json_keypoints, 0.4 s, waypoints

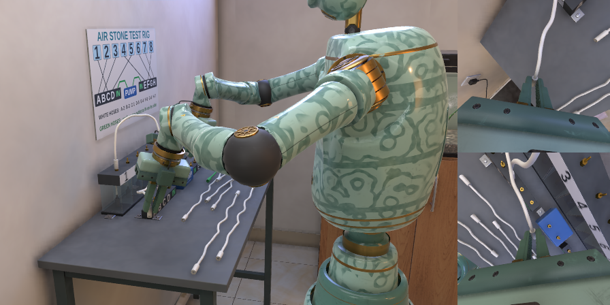R 534 -85 932, 26 6 -96, 88 -43 21, 10. L 505 292 911, 33 3 -94, -79 -54 -29, 10. Base. Camera 125 1140 1304, 22 -94 -28, -97 -23 0
{"right": {"points": [502.5, -92.5, 1047.8, 521.0, -78.2, 929.1, 547.3, -91.2, 935.4]}, "left": {"points": [465.4, 287.9, 1023.7, 493.4, 283.4, 906.2, 517.0, 299.7, 915.0]}, "base": [0.0, 0.0, 0.000]}

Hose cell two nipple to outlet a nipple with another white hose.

{"right": {"points": [488.0, -99.2, 1080.5, 538.2, -56.2, 979.9, 552.8, -69.3, 983.5]}, "left": {"points": [427.4, 302.8, 1043.0, 489.8, 279.7, 942.6, 500.7, 295.6, 947.7]}}
